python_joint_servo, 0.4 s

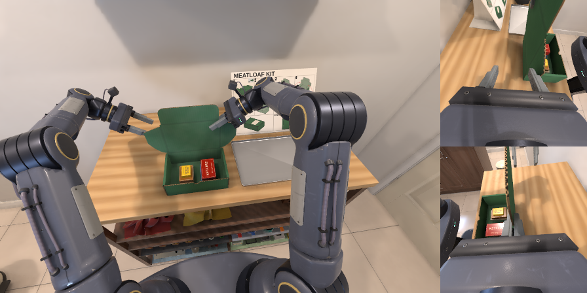R joints -22 39 -32 75 55 82 -108, 550 -54 198, -1 82 -57, 100 0 -1, 2. L joints 4 48 -18 50 46 96 -108, 605 193 174, -1 -82 -57, -100 0 2, 66. Torso joints 470. Base. Head -8 47. Camera 53 -11 623, 67 -10 -73, -14 -99 0
right.servo_j([-0.383, 0.678, -0.562, 1.302, 0.961, 1.427, -1.892])
right.gripper.move(0.002)
left.servo_j([0.073, 0.835, -0.316, 0.869, 0.807, 1.671, -1.881])
left.gripper.move(0.066)
torso.move(0.470)
base.move(0.000, 0.000, 0.000)
head.move(-0.140, 0.821)

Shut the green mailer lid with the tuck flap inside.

right.servo_j([-0.382, 0.679, -0.561, 1.300, 0.960, 1.429, -1.891])
right.gripper.move(0.000)
left.servo_j([0.037, 0.740, -0.361, 1.049, 0.809, 1.625, -1.959])
left.gripper.move(0.076)
